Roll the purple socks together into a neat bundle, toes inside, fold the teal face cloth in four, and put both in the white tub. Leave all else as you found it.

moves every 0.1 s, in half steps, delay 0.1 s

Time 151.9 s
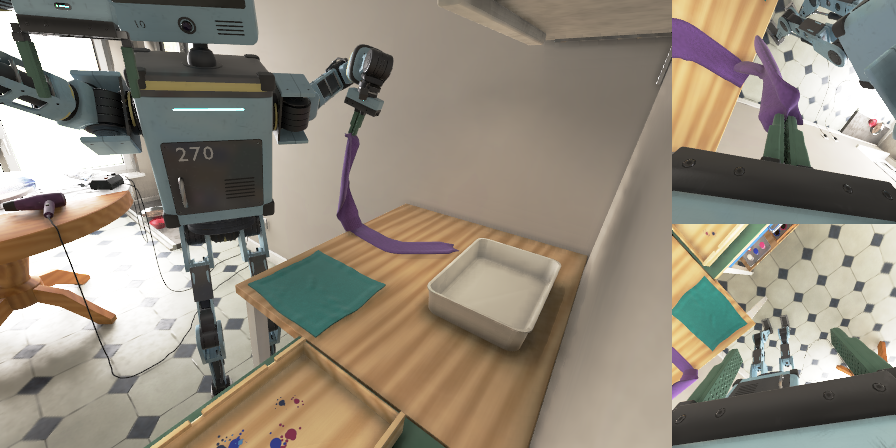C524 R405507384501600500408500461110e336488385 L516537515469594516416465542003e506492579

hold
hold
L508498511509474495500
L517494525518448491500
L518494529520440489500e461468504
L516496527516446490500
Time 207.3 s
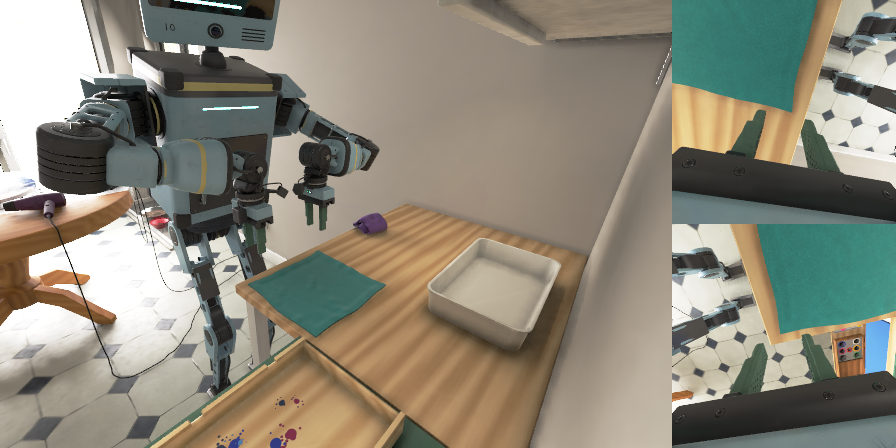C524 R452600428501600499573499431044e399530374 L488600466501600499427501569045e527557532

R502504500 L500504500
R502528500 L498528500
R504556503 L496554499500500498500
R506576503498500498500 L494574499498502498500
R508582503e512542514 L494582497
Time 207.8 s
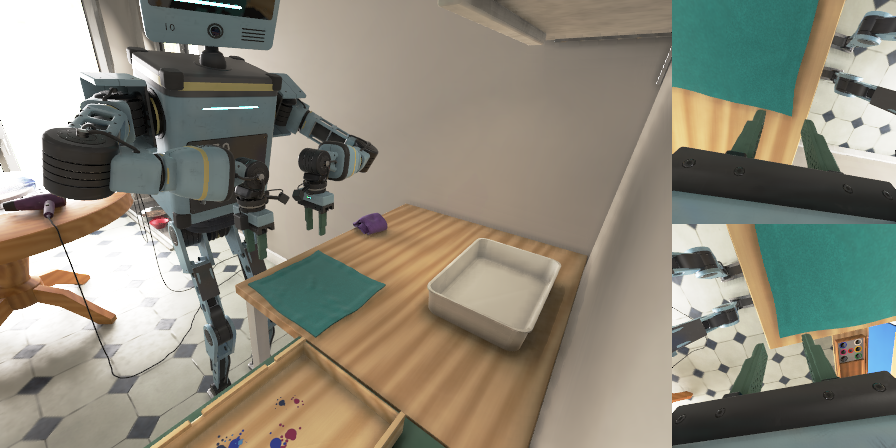C524 R453608428501600499573499431044e400536376 L488608466501600499427501569045e525562534

R506578503e510538514 L494580499
R506566501500502498500e508534513 L496566499
R502552500 L498550500
R500538500 L498536500
R500520500 L500518500
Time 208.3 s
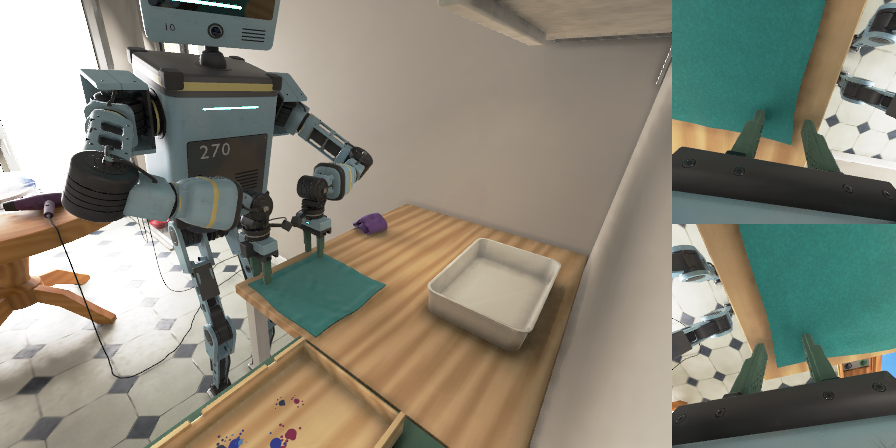C524 R454626429502600499572498431044e402543379 L487625465501600499428502569045e522567535

L500510500500502500500
R500508500500500502500
hold
hold
R500506500
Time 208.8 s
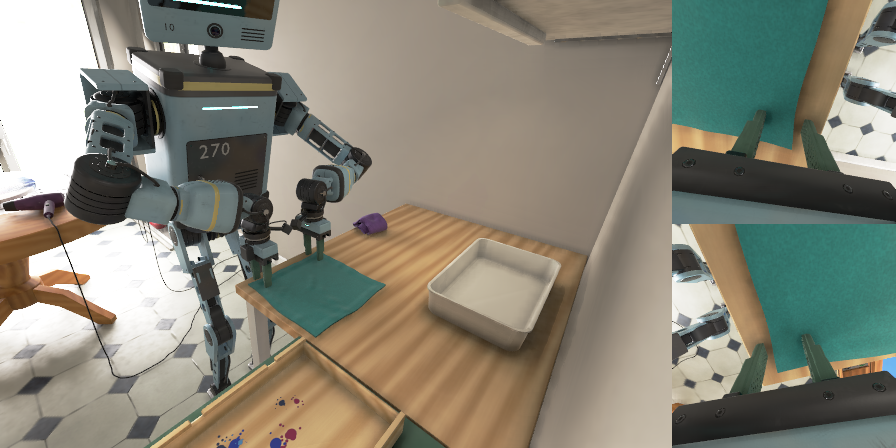C524 R455627429503600497572496431044e402544379 L487627465503600498428504569045e521568535

R500502500502500502460 L500508500502500502460
R500502500502500502460 L498506500502500502460
R500504502502500502463 L496508501502500502463
L495508503
hold
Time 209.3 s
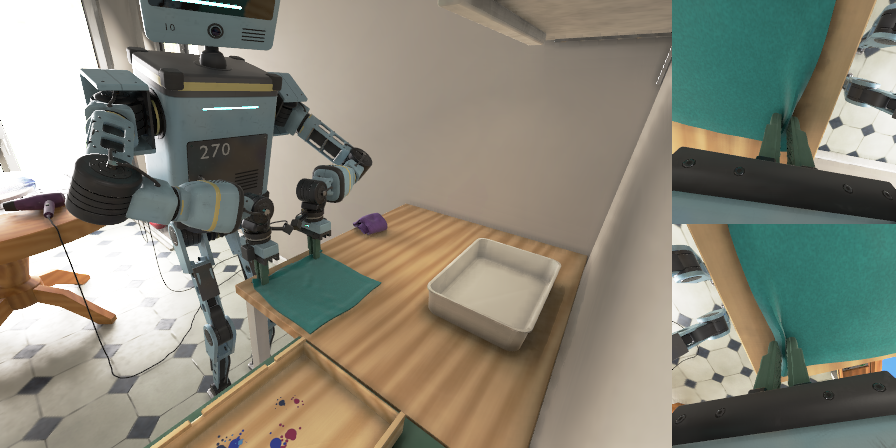C524 R455627429502600498572497430005e402544379 L487626464503600497428504569005e522568535

hold
hold
hold
R507476493504500503500 L505480497504500503500
R515446484 L514450488505500505500
R526420474503500505500 L526424476505500505500
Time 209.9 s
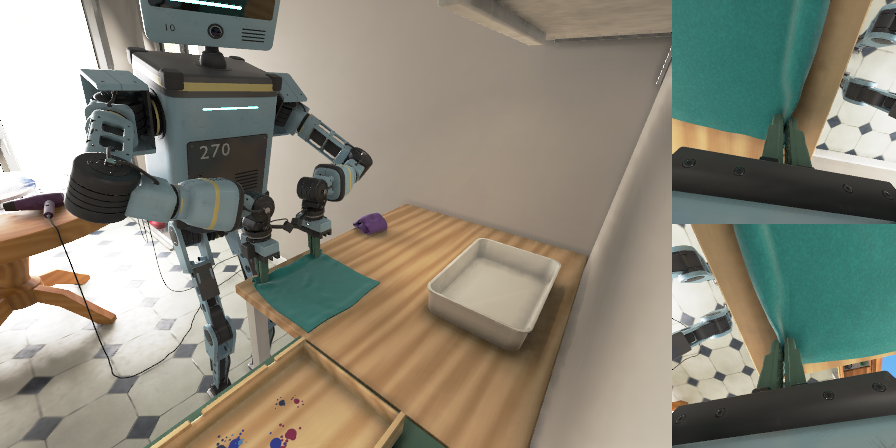C524 R456623428501600499572498430004e402543379 L487623464501600498428502569005e522567535

R533414469505498507500 L533416469507500507500
R545424456507498507500 L547424457507500507500
R557442446507500507500 L561440446509500507500
R568462437509500509500e527476510 L568462437509500507500
R573482432509500509500e538486518 L573482434509500509500
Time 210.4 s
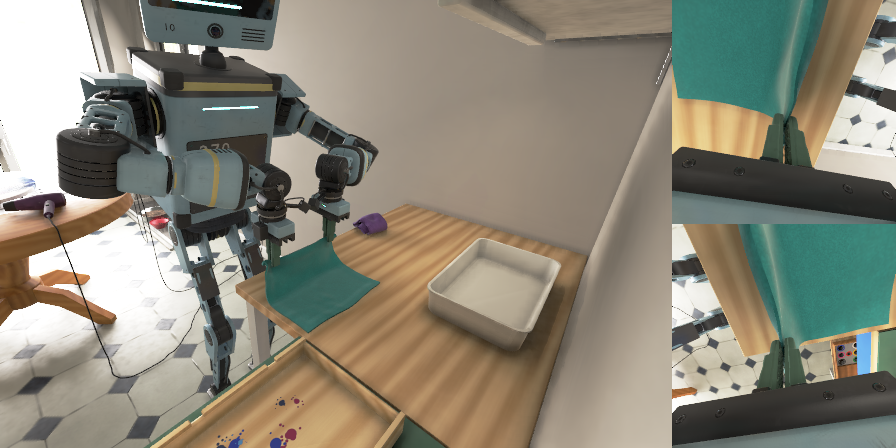C524 R469603415494600506572508431004e405531378 L501603450494600506428492569005e526555522

R573508432507500509500 L573512434509500509500
R568534435507500507500 L570536438507500507500
R561550442507500507500 L563550445505500505500
R552558451505500505500 L553556455505500505500
R538560465501500504500 L539558467504500503500
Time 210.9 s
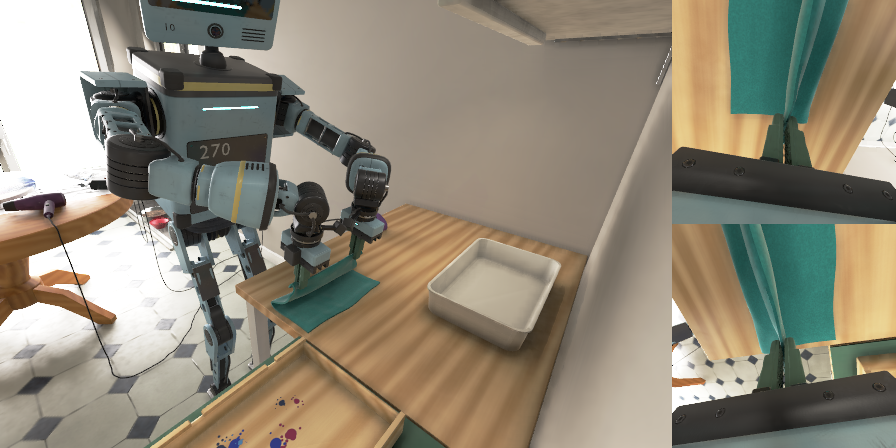C524 R485610399487598513571518432004e416535385 L517610435487598512429482568005e521553508

R526558474500500502500 L528558476504500501500
R519554479500500502500 L521554483
R515546484502500502517 L516546486502500500517
R509526491 L509526493
R505502497498500500516 L505502497500500500517
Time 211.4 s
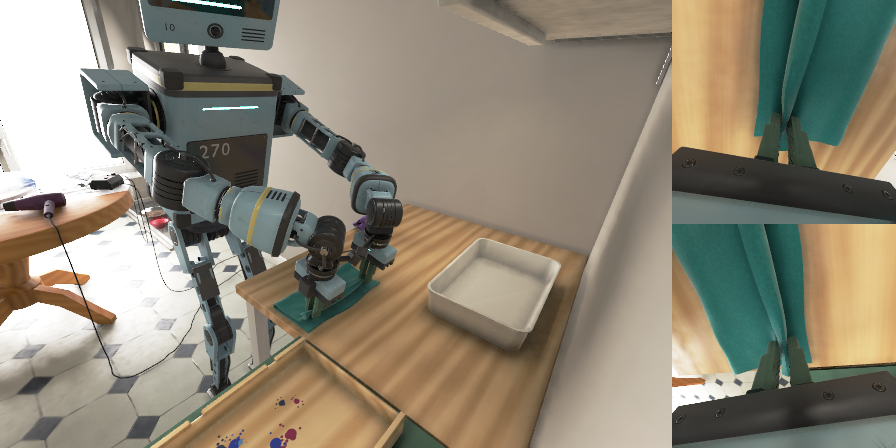C524 R491623393485598515571522432019e427545397 L524623429485598515430479568018e511554495

R507476493496500497500 L507476493497500495500
R510454487495500495500 L512454490495500493500
R512430490491500491500e483450465 L512432490493500493500e530470519
R507418493489500490500e474442458 L507420491491500491500e536466528
R503424496491500491500e475450464 L505422495491500491500
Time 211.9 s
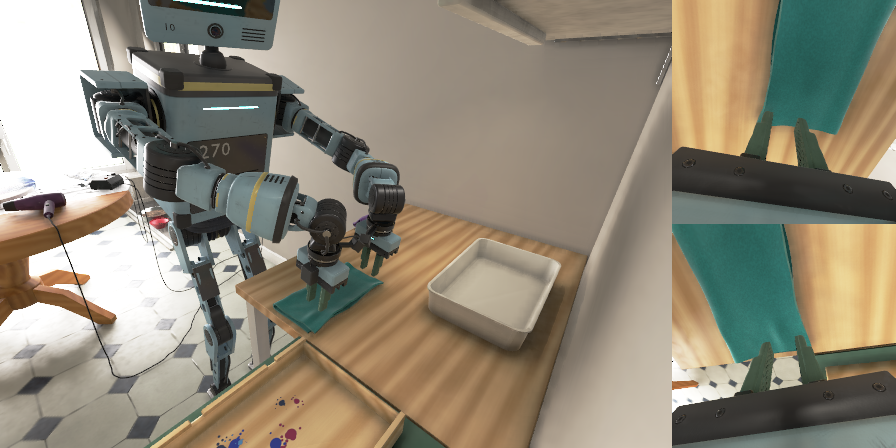C524 R494611391490599510572514432028e426539394 L526612427490599510429485569028e514550497

R500444500495500493500 L500442500493500493500
R500468500 L500468500
R500490500
R500500500500500500500
hold
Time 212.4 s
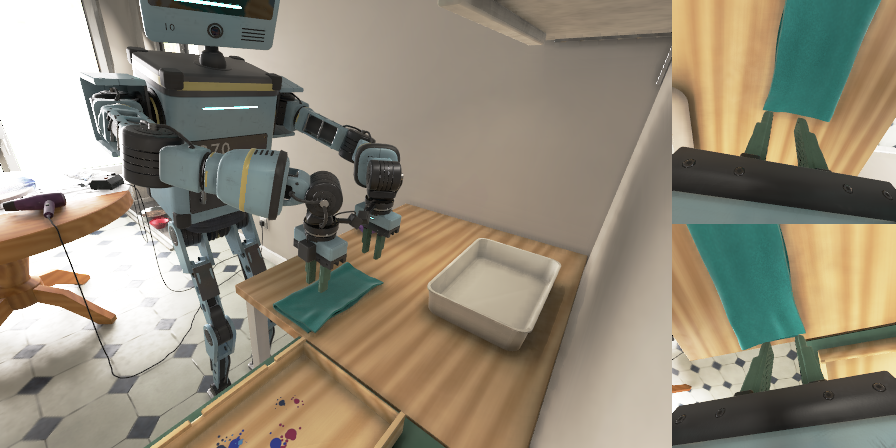C524 R494601390494600506572508431028e421531388 L526601427494600506428491569028e520546501

hold
hold
L502500502 B500500499
L503500505500498500500 B500500498
L505500509 B500500496
L506500513500498500500 B500500494
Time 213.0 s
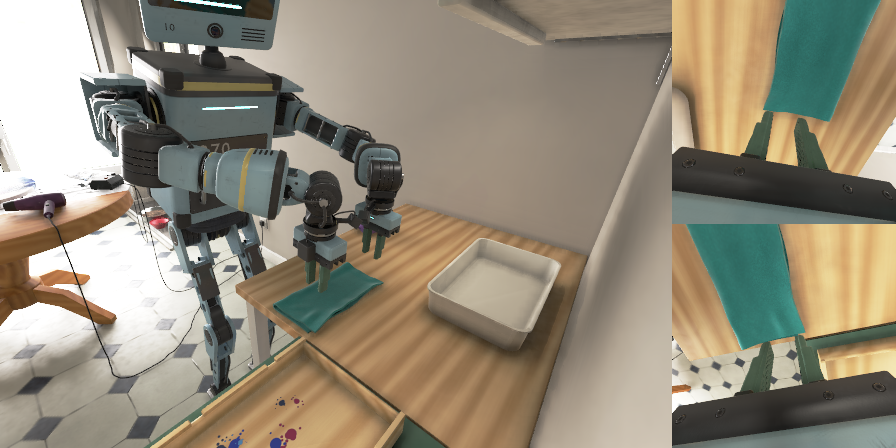C524 R494601390494600506572508431028e421531388 L526601427494600506428491569028e520546501

L508500515500496500500 B501499492
L509500518500496500500 B501499490
L513502520500496500500 B501499489
L513500524500494500500 B500500487
L514500528500494500500 B500500486
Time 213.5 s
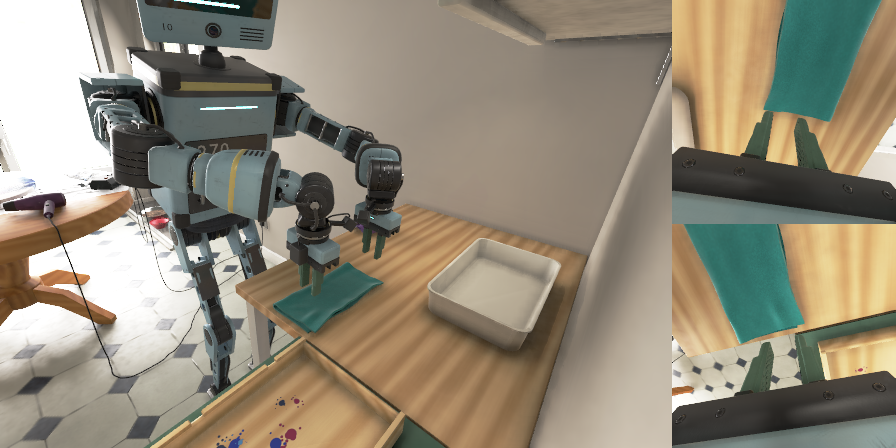C524 R490601387494600506570508429028e417531387 L526601427494600506428492569028e522546501

L516500531500494500500 B501499485
L517500533500492500500 B501499483
L517500533500492500500 B501499482
L519500537500492500500 B501499481
L522500540500492500500 B501499480
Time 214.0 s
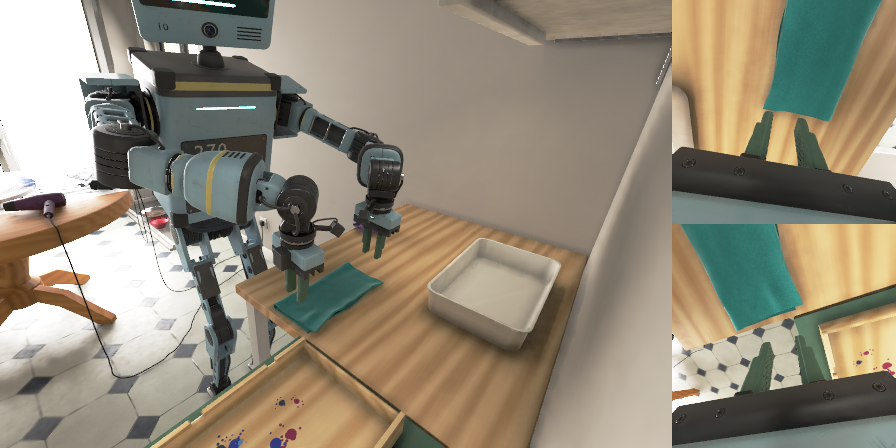C524 R483601381495600506565508425028e410531386 L526601427494600506428492569028e527548502

L522500540500492500500 B501499478
L522500542500492500500 B501499478
L522500544500490500500 B501499477
L523500546502490500500 B501499477
L523500546502490502500 B501499476
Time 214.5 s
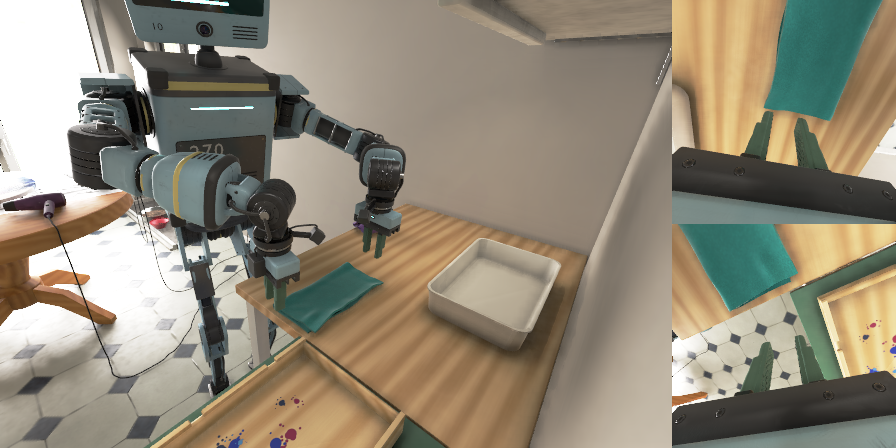C524 R471601374495600507558508419028e398531385 L527601428494600505428492569028e533549503

L525500546500490502500 B501499476
L525500546500490500500e521492550 B501498476
L523500548500490500500 B501498476
R500500500 L523500546500490500500 B502499475
L523500546500490500500 B502499475
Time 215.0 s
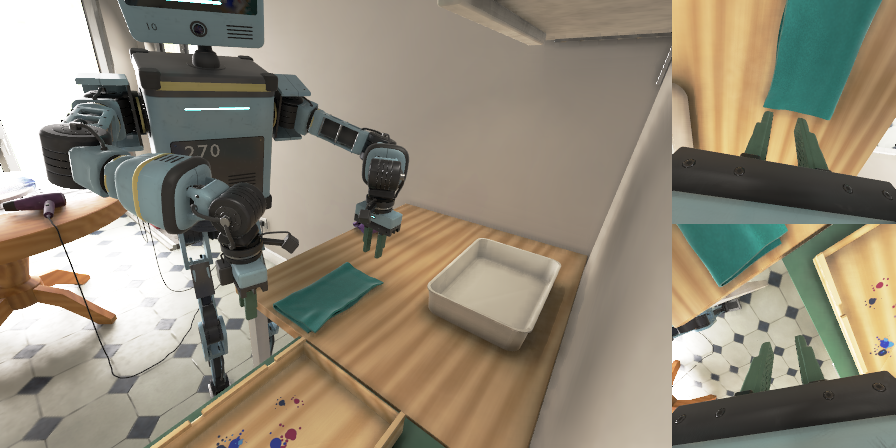C524 R461601368496600507551508414028e390531385 L527601428494600506427492568028e537548503

L525500546500490500500 B501499476
L523500546500492500500 B501499477
L522500544500492500500 B501499478
L522500542502490500500 B501499478
L522500540502490500500 B501499479
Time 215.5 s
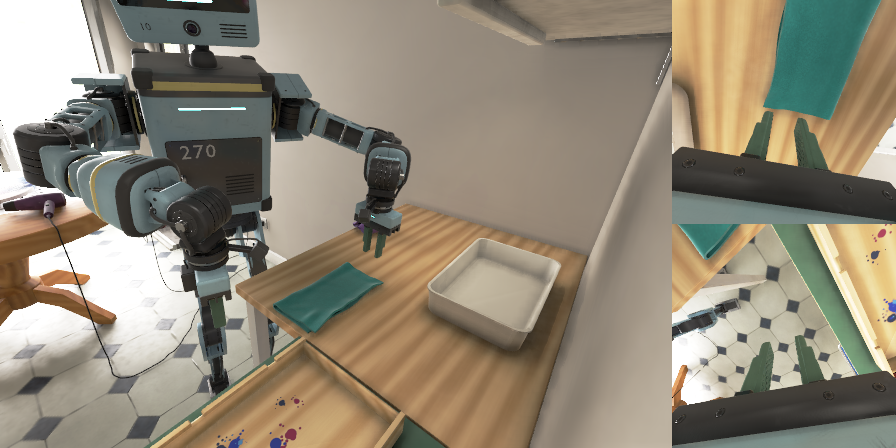C524 R448601363497600507543508410028e379531386 L527601428494600505428492568028e541547503

L520500539500492500500 B501499480
L519500537500494500500 B501499481
L517498535500494500500 B501499481
L518500531500492500500 B501499483
L516500529500494500500 B501499485
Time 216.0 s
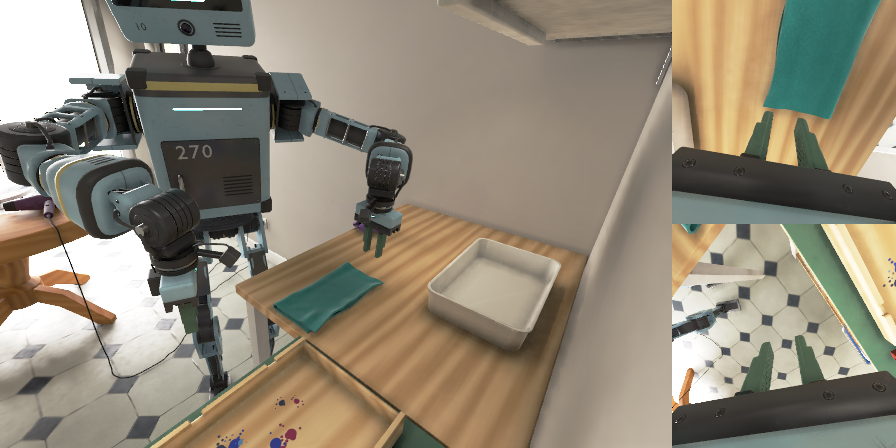C524 R437601359497600508536508407028e369531388 L527601428494600506428492568028e545544502

L514500526500494500500 B500499486
L513500524500494500500 B500499487
L511500522 B501500489
L509500518500496500500 B501500491
L508500513 B500500492
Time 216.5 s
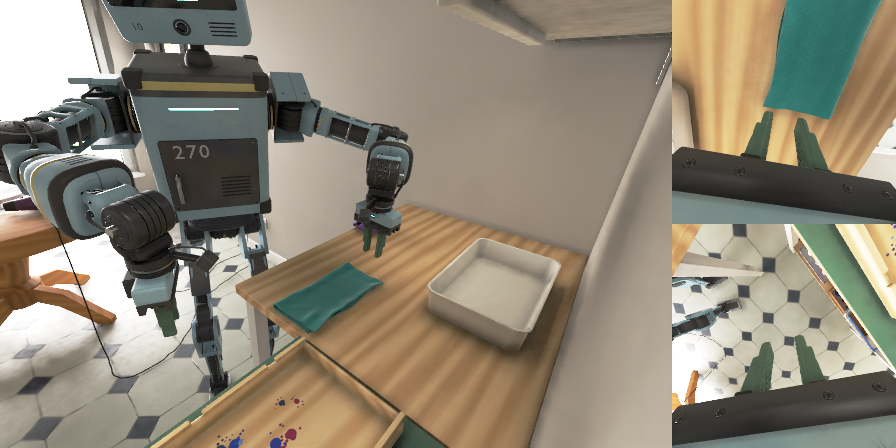C524 R430601357498600508531508405028e364531389 L527601428494600506427492568028e546542502

L506500511500498500500 B500499494
L503498509 B500499496
L501500504 B500500497
hold
hold
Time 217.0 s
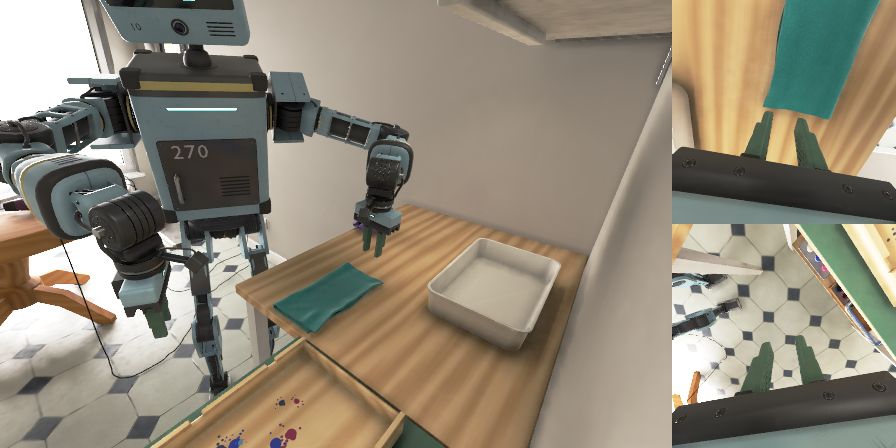C524 R427601357498600508529508405028e362531390 L527601428494600505428492569028e546541501

hold
hold
L497498504500480498503
L497498510501456496506
L496498516499438496500
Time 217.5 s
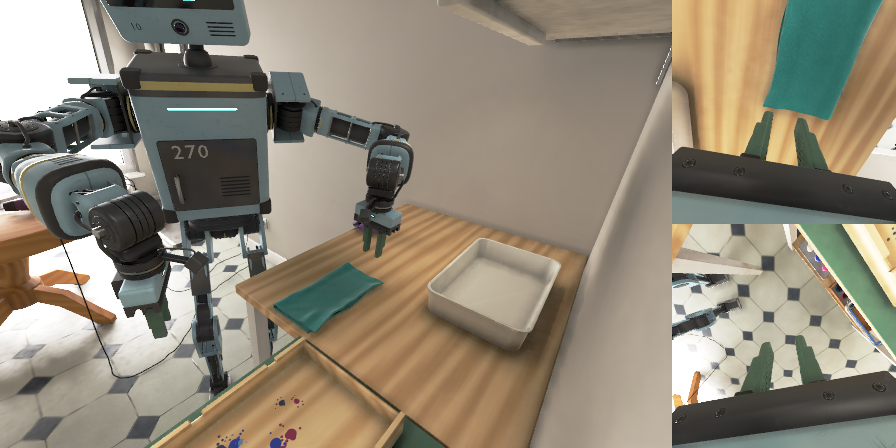C524 R427601357498600508529508405028e362531390 L527601429494600505421492561034e547541502

L495498518499426496504
L493498517499420496500
L493498517499420496504
L493498517498420498500
L493496517498420498504
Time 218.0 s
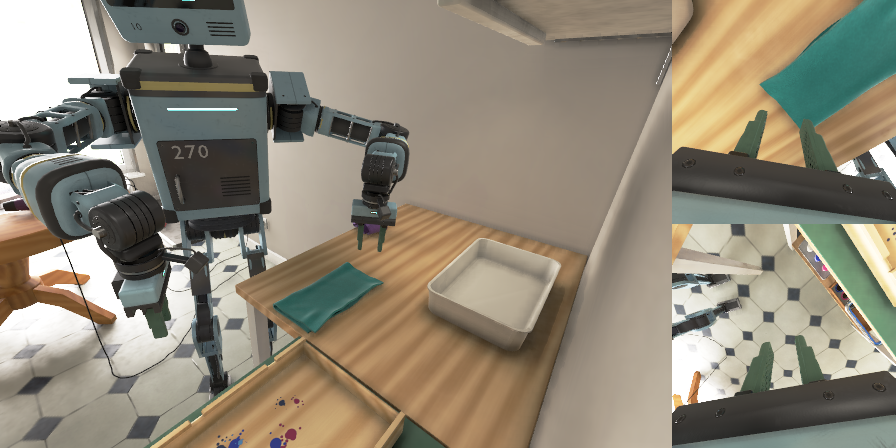C524 R427601357498600508529508405028e362531390 L525601433496600502400496502042e547540507

L493496517498420498500
L493498517498422500500
L494498513498434500500e504486517
L497498510498452500500
L499498506498474500500
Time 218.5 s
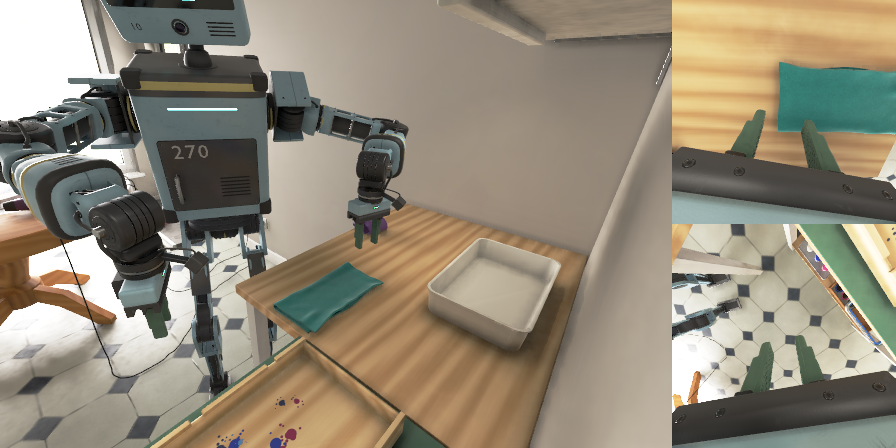C524 R427601357498600508529508405028e362531390 L524600438498600498426497433046e548537513

L498500502500492502503
hold
L500500500500500500500
hold
hold
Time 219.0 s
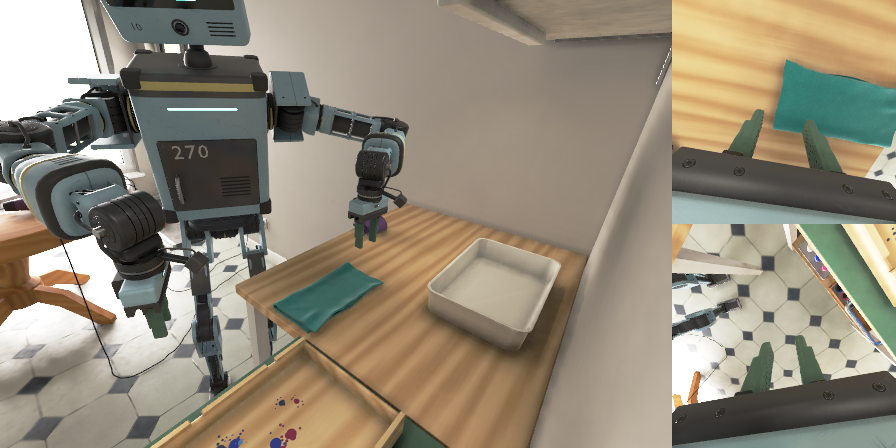C524 R427601357498600508529508405028e362531390 L524600438497600498431497428049e548537514

L498528498
L495556495498500502500
L491576495497498504500
L491582495497498504500
L490578497
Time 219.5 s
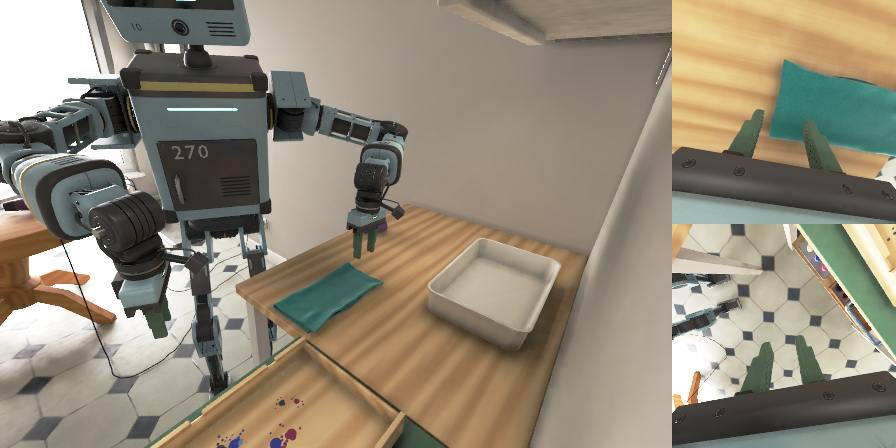C524 R427601357498600508529508405028e362531390 L523610437496600497432495427049e547541513

L492564497496500499500
L494548497
L498536498
L500520498
L500506500500500500460
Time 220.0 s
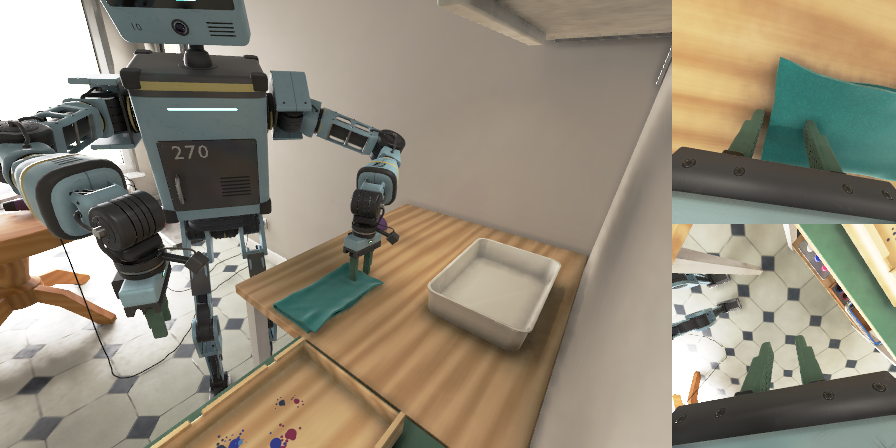C524 R427601357498600508529508405028e362531390 L521626436495600495432493427049e545548511

L500506500502500500460
L502504500502500500460
L504506503502500500490
L505506505502498498490
L502506502502498498490
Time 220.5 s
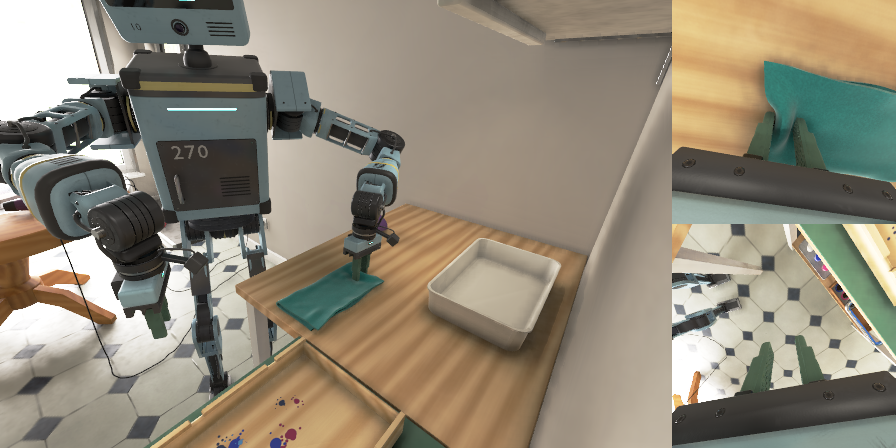C524 R427601357498600508529508405028e362531390 L521626436495600494432492427025e545548510

L502506502502500498491
L502506502502500500492
L502506502502500500493
L502506502500500500495
L502506502500500498495
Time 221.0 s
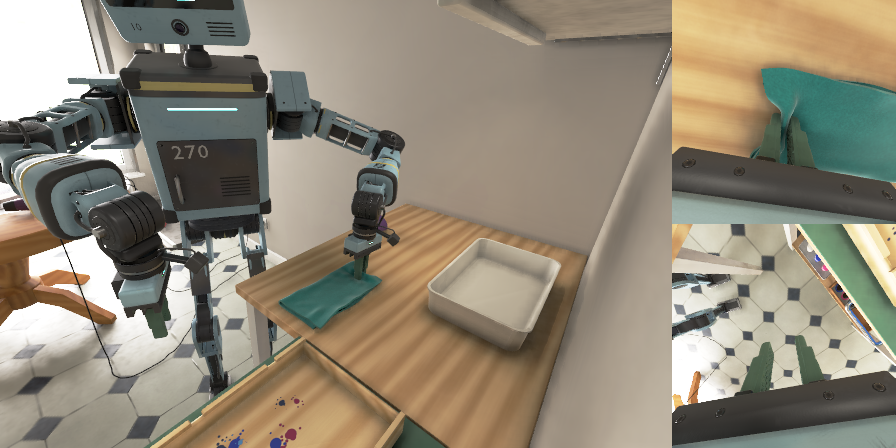C524 R427601357498600508529508405028e362531390 L521626436495600495432492427009e545548510

L502506502502500498495
hold
hold
hold
L495480495
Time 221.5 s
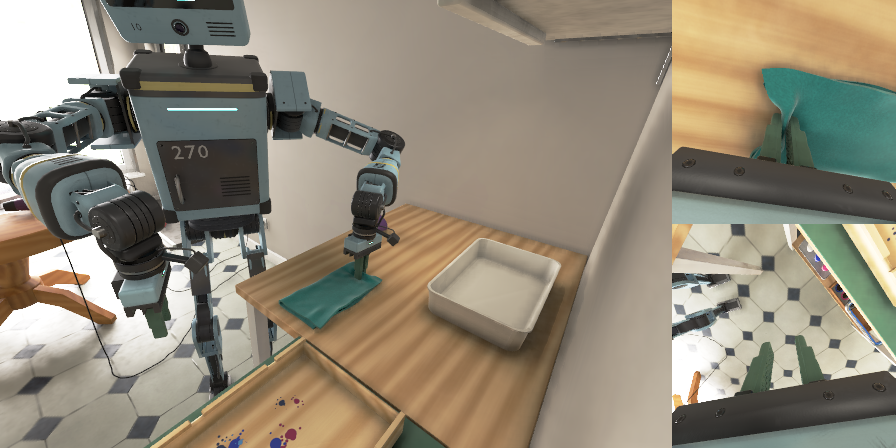C524 R427601357498600508529508405028e362531390 L521626436495600495432493427008e545548510

L486452488502500498500
L479428477505500497500
L471418467505498497500e500490460
L460426456505500495500
L449440446507500495500
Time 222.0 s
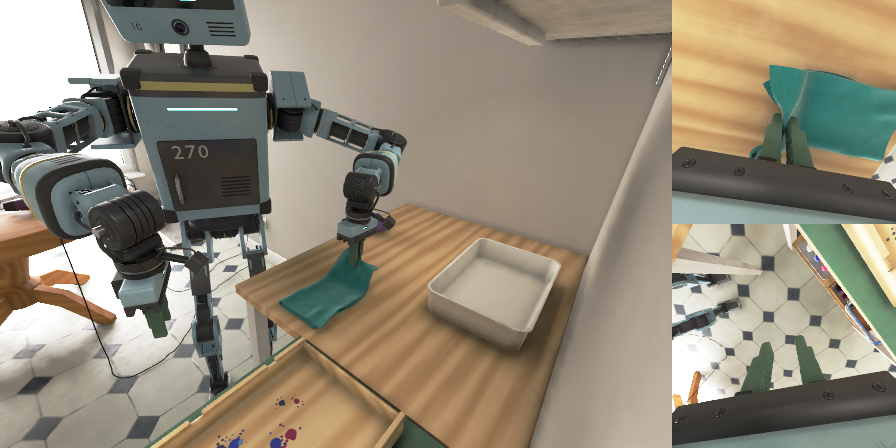C524 R427601357498600508529508405028e362531390 L515610430498600497432496426008e545547505

L441460436507500495500
L437478432507500493500
L435506432507500493500
L437530434507500495500
L446546441505500495500e450524426
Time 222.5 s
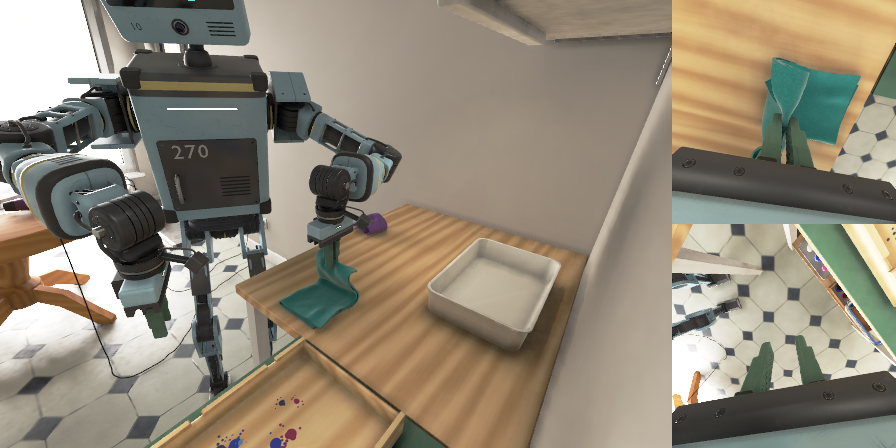C524 R427601357498600508529508405028e362531390 L499604413503600504432505427007e537553481

L455552453503500494500
L467552465503500496500
L475552476502500498500
L483548481500500498500
L486542486500500498514
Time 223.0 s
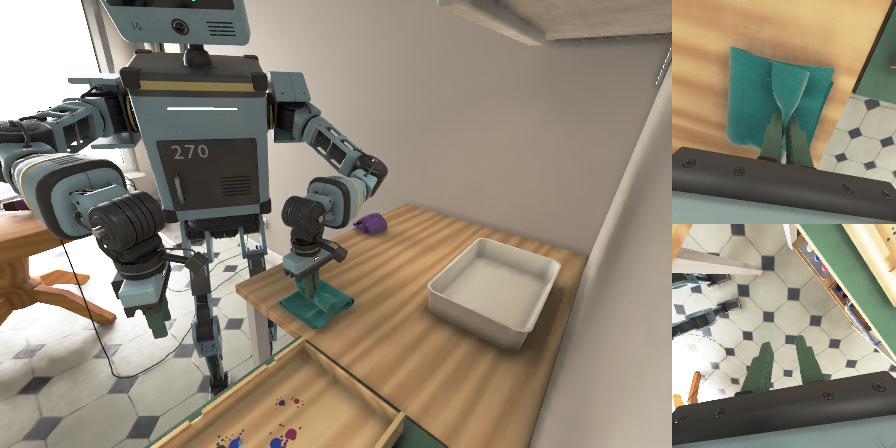C524 R427601357498600508529508405028e362531390 L488619402507599508432510427007e524560466

hold
L497500495500500500518
L495474493498500502500
L489452490498500502504
L489432506496500501500
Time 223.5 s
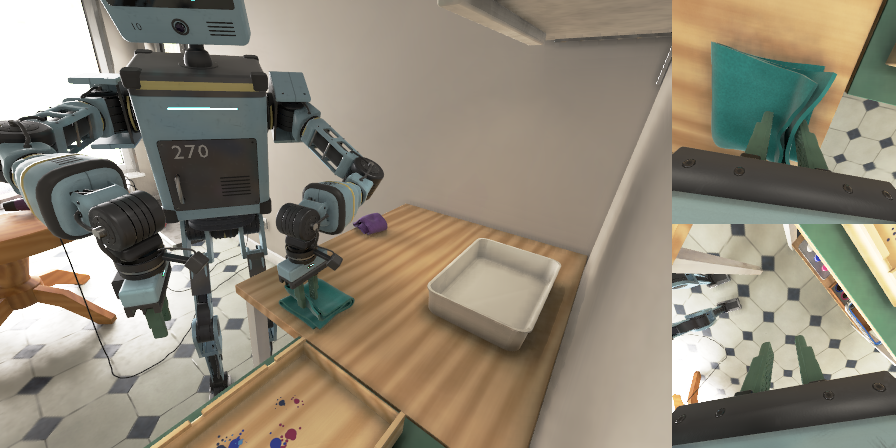C524 R427601357498600508529508405028e362531390 L486618400506600507432509427032e522561464

L490424525493506503503
L497436536493532503500e539470526
L500458538496558501500
L501482531500570500500
L501496522502574500503
